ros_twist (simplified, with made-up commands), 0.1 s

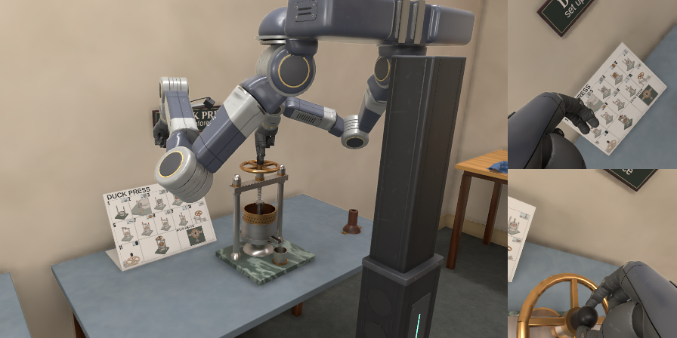R 510 -84 395, 0 1 -100, 89 -45 -1, 11, tips 15 29 124, 17 64 125, 7 45 63, -10 43 56, -22 42 51. L 498 262 448, 1 0 -100, -96 29 -1, 54, tips 15 -12 124, 24 -82 125, 6 -81 125, -10 -40 66, -21 -39 59. Base. Camera -518 770 740, 75 -60 -28, -62 -78 2

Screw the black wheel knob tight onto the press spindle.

right_twist: {linear: {x: 0.001, y: 0.004, z: -0.001}, angular: {x: 0.03, y: -0.07, z: -0.37}}
right_gripper: {position: 0.000}
right_thumb: {thumb_x: 0.000, thumb_y: 0.000, thumb_z: 0.000}
right_index: {index_x: 0.000, index_y: 0.000, index_z: 0.000}
right_middle: {middle_x: 0.000, middle_y: 0.000, middle_z: 0.000}
right_ring: {ring_x: 0.000, ring_y: 0.000, ring_z: 0.000}
right_little: {little_x: 0.000, little_y: 0.000, little_z: 0.000}
left_twist: {linear: {x: 0.000, y: 0.000, z: 0.000}, angular: {x: 0.00, y: 0.00, z: 0.00}}
left_gripper: {position: 0.054}
left_thumb: {thumb_x: 0.000, thumb_y: 0.000, thumb_z: 0.000}
left_index: {index_x: 0.000, index_y: 0.000, index_z: 0.000}
left_middle: {middle_x: 0.000, middle_y: 0.000, middle_z: 0.000}
left_ring: {ring_x: 0.000, ring_y: 0.000, ring_z: 0.000}
left_little: {little_x: 0.000, little_y: 0.000, little_z: 0.000}
cmd_vel: {linear: {x: 0.000, y: 0.000}, angular: {z: 0.00}}
